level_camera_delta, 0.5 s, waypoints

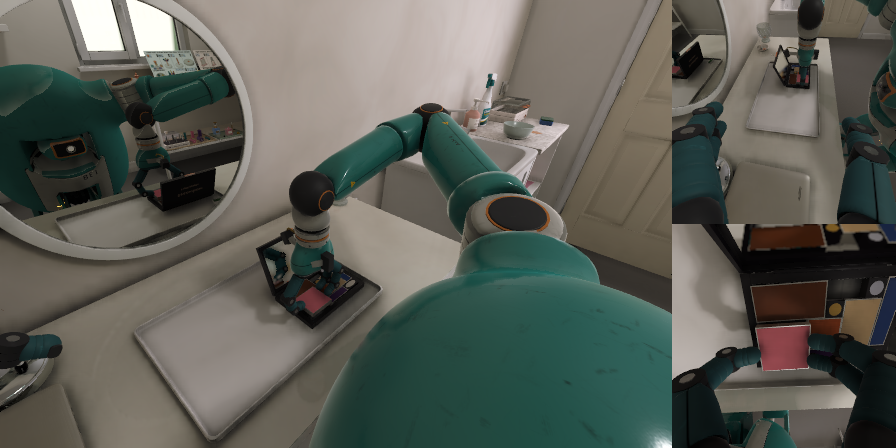R -27 457 452, 1 100 0, 66 -1 75, 46, tips 0 -32 130, 12 31 131, -12 31 131. L -282 211 198, 44 54 72, 82 8 -57, 126, tips 0 75 145, 12 -74 147, -12 -74 147. Base. Camera 1266, 2 52 85, 100 -4 0

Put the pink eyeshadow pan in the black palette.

R499504500501500498485t500506498i500495499m500495499 L500500500 B500500500
